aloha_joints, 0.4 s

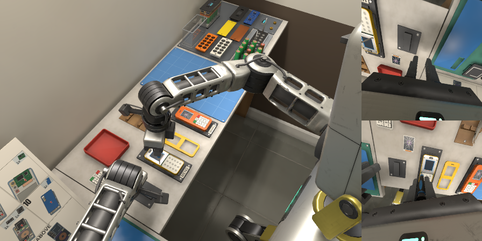R joints 94 6 -84 78 -88 97 38, 455 32 107, 0 1 -100, 56 -83 0, 16. L joints 115 48 -118 117 92 -67 80, 428 177 61, 20 -7 -98, -22 97 -11, 20. Torso joints 303. Base. Camera 160 307 759, 38 -48 -79, -76 -65 3
[2.003, 0.842, -2.059, 2.048, 1.598, -1.161, 1.393, 0.19, 1.639, 0.109, -1.464, 1.357, -1.530, 1.690, 0.663, 0.14, 0.303, 0.000, 0.000, 0.000]

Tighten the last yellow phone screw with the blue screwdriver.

[2.000, 0.841, -2.060, 2.047, 1.596, -1.159, 1.393, 0.19, 1.628, 0.113, -1.463, 1.358, -1.540, 1.694, 1.617, 0.00, 0.304, 0.000, 0.000, 0.000]
